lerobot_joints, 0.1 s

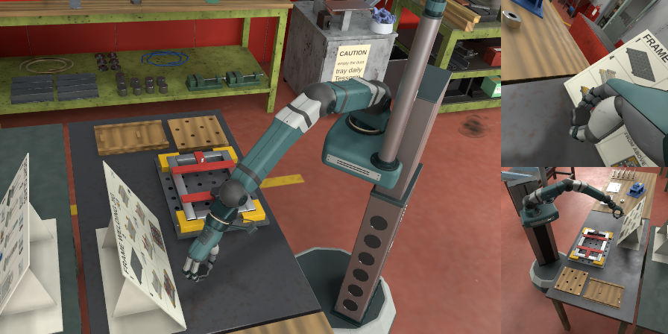R joints -74 65 59 18 0, 247 727 87, 0 0 -100, 27 96 0, 39, tips 15 19 124, 24 72 125, 6 74 125. Torso joints 696. Base. Camera -226 1548 1196, 32 -72 -61, -87 -48 10
{"j1.pos": -74.4, "j2.pos": 65.4, "j3.pos": 59.3, "j4.pos": 18.2, "j5.pos": 0.1, "grip.pos": 41, "thumb_x.pos": 14.8, "thumb_y.pos": 18.9, "thumb_z.pos": 124.1, "index_x.pos": 23.6, "index_y.pos": 72.5, "index_z.pos": 125.3, "middle_x.pos": 6.5, "middle_y.pos": 73.9, "middle_z.pos": 125.0, "t1.pos": 695.6, "forward.pos": 0.0, "left.pos": 0.0, "turn_left.pos": 0.0}

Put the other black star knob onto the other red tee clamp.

{"j1.pos": -73.4, "j2.pos": 61.0, "j3.pos": 62.5, "j4.pos": 19.4, "j5.pos": 0.1, "grip.pos": 25, "thumb_x.pos": 17.3, "thumb_y.pos": 47.8, "thumb_z.pos": 116.0, "index_x.pos": 21.7, "index_y.pos": 57.0, "index_z.pos": 121.4, "middle_x.pos": 6.0, "middle_y.pos": 59.1, "middle_z.pos": 120.1, "t1.pos": 695.5, "forward.pos": 0.0, "left.pos": 0.0, "turn_left.pos": 0.0}
